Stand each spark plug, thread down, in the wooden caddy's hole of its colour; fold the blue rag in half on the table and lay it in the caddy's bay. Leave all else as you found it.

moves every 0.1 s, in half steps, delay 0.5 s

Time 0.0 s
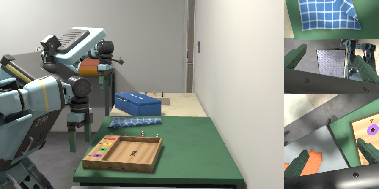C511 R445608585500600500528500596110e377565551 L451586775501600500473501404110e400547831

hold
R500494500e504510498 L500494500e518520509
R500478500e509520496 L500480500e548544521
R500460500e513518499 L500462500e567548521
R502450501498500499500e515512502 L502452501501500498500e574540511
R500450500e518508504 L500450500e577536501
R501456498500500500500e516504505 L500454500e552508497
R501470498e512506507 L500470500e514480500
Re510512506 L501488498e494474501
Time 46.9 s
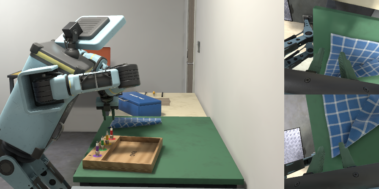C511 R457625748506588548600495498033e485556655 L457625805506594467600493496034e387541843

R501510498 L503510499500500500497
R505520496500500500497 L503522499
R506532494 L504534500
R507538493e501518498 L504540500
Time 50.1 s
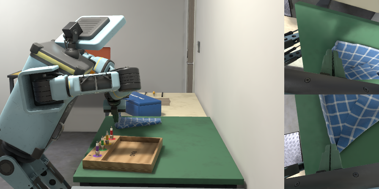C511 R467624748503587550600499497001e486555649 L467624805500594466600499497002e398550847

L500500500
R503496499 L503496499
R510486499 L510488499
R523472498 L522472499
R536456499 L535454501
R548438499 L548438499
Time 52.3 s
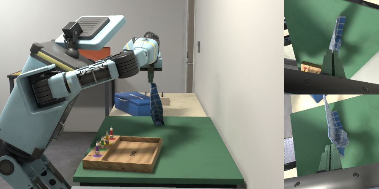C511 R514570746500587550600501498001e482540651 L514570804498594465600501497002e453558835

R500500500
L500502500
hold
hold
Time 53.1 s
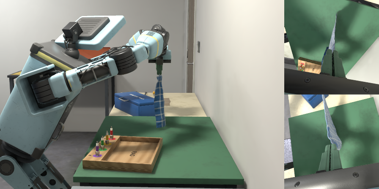C511 R521563746501586550600500498001e480538656 L521563804499594465600500497002e457551831

hold
hold
R493508500 L493508500
R481518500 L481518500e474506519
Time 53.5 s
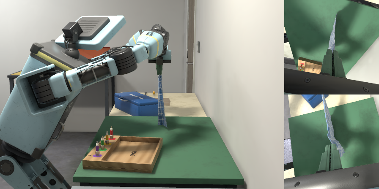C511 R521563746501586550600500498001e480538656 L521563804499594465600500497002e457551831

R465536499 L464536501e459512531
R450550501 L450550501e442520539
R438562501 L439562504
R432564503e507512462 L432564503
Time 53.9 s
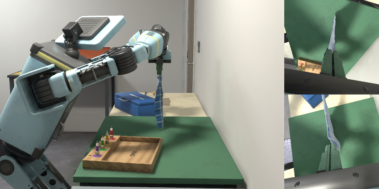C511 R521563746501586550600500497001e481538656 L521564804499594465600500497002e456552832

R431570501e506510468 L431570501
R431570501 L431572501
R431572501 L431572501499500502500
R431570501 L431568501
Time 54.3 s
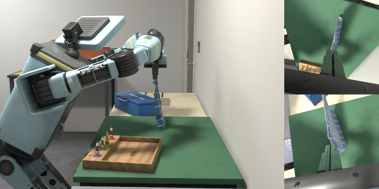C511 R513572746501586550600500497001e483542648 L513573804499594466600500497002e444556840

R435564502 L435562502
R443556500 L444556503
R460540501 L461540502
R476524501 L477524500
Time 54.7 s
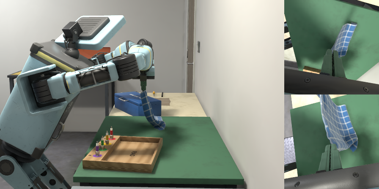C511 R498587747502586550600500497001e484545643 L498588805499594466600500497002e427561847

R488512500 L488512500
hold
hold
hold
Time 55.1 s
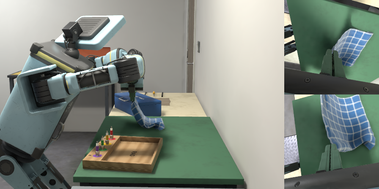C511 R486599747502586550600500497001e485547642 L486600805499594466600500497002e416564849

hold
hold
hold
R493500500 L493500500
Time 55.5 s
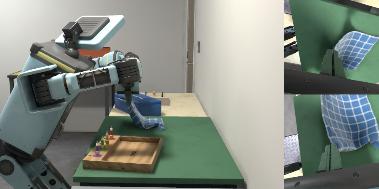C511 R483603747501586550600500497001e485547643 L483603805499594466600500497002e412564849

R481502500 L480502502
R461506502 L461506502
R447508502 L450508501
R442508502e494480513 L442508502
R446508499 L445506501
R458506500499500502500 L458504500
R474504500 L474504500
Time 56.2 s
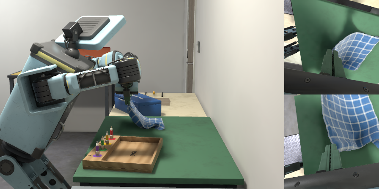C511 R480603747501586550600500497001e485547643 L480603805499594466600500497002e410564849

R488502500 L488502500
hold
L500500500
hold
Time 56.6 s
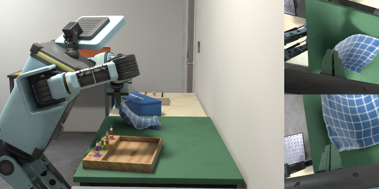C511 R467605747502586550600500497001e484543646 L467605805499594466600500497002e396564849

hold
R500500500
hold
hold
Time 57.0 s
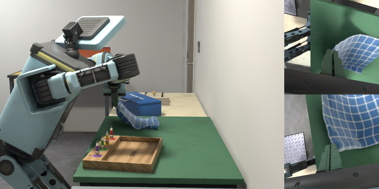C511 R466605747501587550600500497001e483543646 L466605805499594466600500497002e394564848

R512502500 L512502500
R526502500 L526504500
R550506499 L550506499
R573510496 L573508496
R595512496 L593512495
R606516496 L603516494
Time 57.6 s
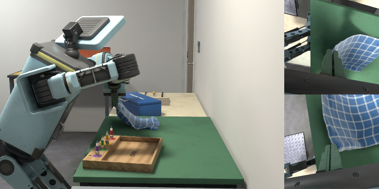C511 R466605747501587550600500497001e483543646 L466605805499594466600500497002e394564848

R606528496501500503500e507542493 L602528495501500503500
R599542496500500507500e507552504 L598542495500498507500
R586554498501500510500e505562510 L586554498501498510500
R574560499501502513500e503564518 L575560497501500513500
